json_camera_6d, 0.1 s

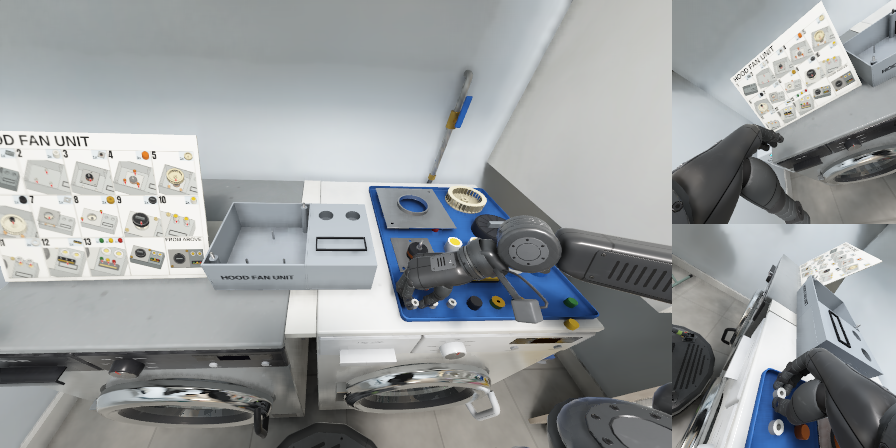R 165 162 465, -5 74 67, -97 -19 14, 7, tips 15 35 125, 24 57 126, 6 57 125, -10 40 59, -21 40 53. L -499 144 163, -5 74 67, 25 66 -71, 96, tips 15 12 123, 21 -106 124, 4 -106 125, -13 -107 122, -28 -104 102. Base. Head -20 35. Camera 444, 5 -74 -67
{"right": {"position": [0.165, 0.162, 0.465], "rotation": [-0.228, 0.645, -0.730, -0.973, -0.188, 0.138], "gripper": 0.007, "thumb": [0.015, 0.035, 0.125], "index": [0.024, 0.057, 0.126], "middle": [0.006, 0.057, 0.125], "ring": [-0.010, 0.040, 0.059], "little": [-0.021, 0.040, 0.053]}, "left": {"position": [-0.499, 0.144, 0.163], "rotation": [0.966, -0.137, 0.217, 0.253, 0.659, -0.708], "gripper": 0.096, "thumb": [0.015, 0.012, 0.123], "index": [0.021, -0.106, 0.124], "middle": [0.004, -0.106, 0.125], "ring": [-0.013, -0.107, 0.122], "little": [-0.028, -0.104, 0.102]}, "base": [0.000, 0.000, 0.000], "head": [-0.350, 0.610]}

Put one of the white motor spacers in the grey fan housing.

{"right": {"position": [0.166, 0.142, 0.448], "rotation": [-0.228, 0.645, -0.729, -0.973, -0.188, 0.137], "gripper": 0.000, "thumb": [0.016, 0.043, 0.122], "index": [0.023, 0.052, 0.124], "middle": [0.006, 0.053, 0.123], "ring": [-0.010, 0.040, 0.059], "little": [-0.021, 0.041, 0.053]}, "left": {"position": [-0.499, 0.144, 0.164], "rotation": [0.966, -0.138, 0.217, 0.253, 0.659, -0.709], "gripper": 0.096, "thumb": [0.015, 0.012, 0.123], "index": [0.021, -0.106, 0.124], "middle": [0.004, -0.106, 0.125], "ring": [-0.013, -0.107, 0.122], "little": [-0.028, -0.104, 0.102]}, "base": [0.000, 0.000, 0.000], "head": [-0.350, 0.610]}
